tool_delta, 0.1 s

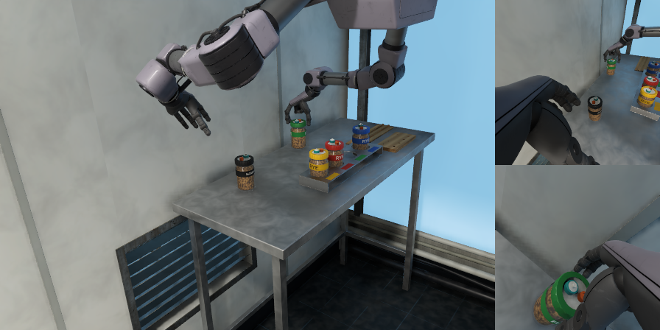R 179 570 1762, 1 100 0, -82 1 58, 79, tips 15 0 124, 25 93 125, 5 93 125, -11 40 66, -27 38 60. L -142 366 1154, 49 87 10, 16 2 -99, 86, tips 15 4 124, 25 -97 126, 5 -97 126, -15 -98 122, -38 -95 107. Base. Camera 687, -3 39 92, 100 7 0

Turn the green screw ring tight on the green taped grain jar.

R500502499500501446501t500500500i500500500m500500500r500500500l500500500 L500500500500500500501t500500500i500499500m500500500r500499500l501500500 B500500500
